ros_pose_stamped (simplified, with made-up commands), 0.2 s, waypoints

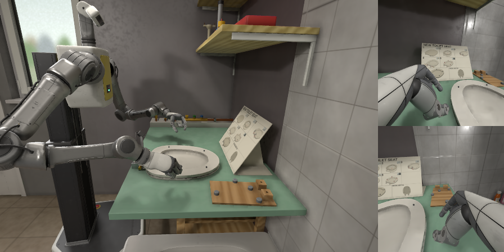R 419 -406 864, 40 48 -78, 83 -54 9, 23, tips 14 24 134, 16 78 136, 7 48 80, -11 44 71. L 524 38 897, 12 -69 -71, -96 10 -26, 21, tips 14 -25 134, 16 -77 136, 7 -47 80, -11 -43 71. Base. Camera 329 -1107 1281, 20 93 -30, 98 -21 2
right_pose: {position: {x: 0.4190, y: -0.4057, z: 0.8644}, orientation: {x: -0.823, y: -0.462, z: -0.307, w: 0.120}}
right_gripper: {position: 0.0225}
right_thumb: {thumb_x: 0.0143, thumb_y: 0.0241, thumb_z: 0.1337}
right_index: {index_x: 0.0162, index_y: 0.0781, index_z: 0.1357}
right_middle: {middle_x: 0.0071, middle_y: 0.0476, middle_z: 0.0797}
right_ring: {ring_x: -0.0106, ring_y: 0.0437, ring_z: 0.0712}
left_pose: {position: {x: 0.5245, y: 0.0381, z: 0.8969}, orientation: {x: 0.583, y: -0.719, z: 0.331, w: 0.183}}
left_gripper: {position: 0.0215}
left_thumb: {thumb_x: 0.0143, thumb_y: -0.0246, thumb_z: 0.1336}
left_index: {index_x: 0.0161, index_y: -0.0772, index_z: 0.1355}
left_middle: {middle_x: 0.0070, middle_y: -0.0474, middle_z: 0.0799}
left_ring: {ring_x: -0.0110, ring_y: -0.0432, ring_z: 0.0712}
base: {forward: 0.0000, left: 0.0000, turn_left: 0.000}

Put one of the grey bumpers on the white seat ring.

right_pose: {position: {x: 0.4632, y: -0.4389, z: 0.8619}, orientation: {x: -0.854, y: -0.413, z: -0.297, w: 0.110}}
right_gripper: {position: 0.0219}
right_thumb: {thumb_x: 0.0142, thumb_y: 0.0248, thumb_z: 0.1337}
right_index: {index_x: 0.0163, index_y: 0.0786, index_z: 0.1359}
right_middle: {middle_x: 0.0071, middle_y: 0.0476, middle_z: 0.0798}
right_ring: {ring_x: -0.0106, ring_y: 0.0437, ring_z: 0.0713}
left_pose: {position: {x: 0.5734, y: 0.0519, z: 0.8998}, orientation: {x: 0.584, y: -0.718, z: 0.332, w: 0.180}}
left_gripper: {position: 0.0213}
left_thumb: {thumb_x: 0.0142, thumb_y: -0.0249, thumb_z: 0.1336}
left_index: {index_x: 0.0156, index_y: -0.0774, index_z: 0.1354}
left_middle: {middle_x: 0.0069, middle_y: -0.0474, middle_z: 0.0800}
left_ring: {ring_x: -0.0110, ring_y: -0.0434, ring_z: 0.0707}
base: {forward: 0.0000, left: -0.0001, turn_left: 0.000}
